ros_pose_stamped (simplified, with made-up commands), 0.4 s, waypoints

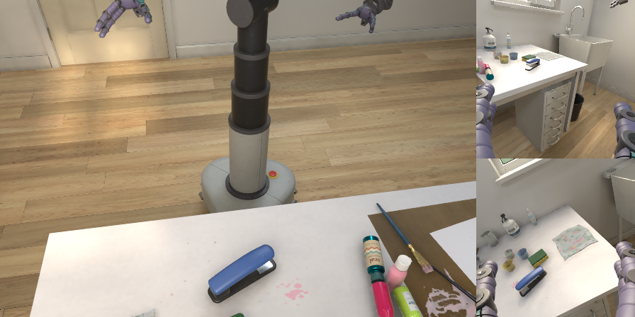R 52 -503 1150, 54 -79 -29, -84 -47 -27, 83, tips 0 -50 96, 8 49 97, -8 49 97. L 276 99 997, -1 -100 -7, -100 1 1, 83, tips 0 50 96, 8 -49 97, -8 -49 97. Camera 617 -933 1455, -42 59 -69, 81 59 1
right_pose: {position: {x: 0.0519, y: -0.5029, z: 1.1498}, orientation: {x: 0.650, y: -0.473, z: 0.561, w: 0.199}}
right_gripper: {position: 0.0832}
right_thumb: {thumb_x: 0.0000, thumb_y: -0.0498, thumb_z: 0.0961}
right_index: {index_x: 0.0076, index_y: 0.0490, index_z: 0.0969}
right_middle: {middle_x: -0.0076, middle_y: 0.0490, middle_z: 0.0969}
left_pose: {position: {x: 0.2756, y: 0.0990, z: 0.9975}, orientation: {x: 0.517, y: -0.517, z: 0.476, w: 0.489}}
left_gripper: {position: 0.0832}
left_thumb: {thumb_x: 0.0000, thumb_y: 0.0500, thumb_z: 0.0960}
left_index: {index_x: 0.0076, index_y: -0.0494, index_z: 0.0967}
left_middle: {middle_x: -0.0076, middle_y: -0.0494, middle_z: 0.0967}

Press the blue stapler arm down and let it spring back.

right_pose: {position: {x: 0.0520, y: -0.5029, z: 1.1446}, orientation: {x: 0.650, y: -0.473, z: 0.561, w: 0.199}}
left_pose: {position: {x: 0.2758, y: 0.0989, z: 0.9921}, orientation: {x: 0.517, y: -0.517, z: 0.476, w: 0.489}}
